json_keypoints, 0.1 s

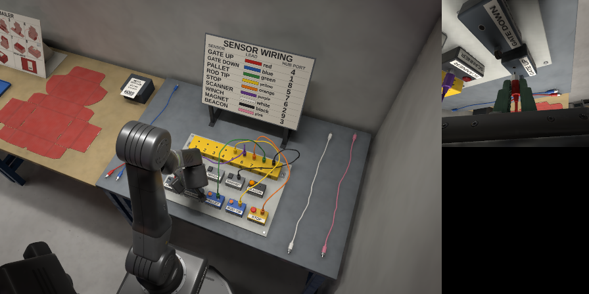R 398 87 907, 23 55 -80, -92 39 0, 13. Base. Camera -119 -367 2116, 49 24 -84, 34 -94 -6
{"arm": {"points": [370.5, 21.3, 1003.4, 413.4, 80.7, 907.1, 383.3, 93.4, 907.0]}, "base": [0.0, 0.0, 0.000]}

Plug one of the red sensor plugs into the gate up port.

{"arm": {"points": [370.8, 21.2, 1001.7, 407.9, 83.2, 905.4, 389.5, 91.0, 905.3]}}
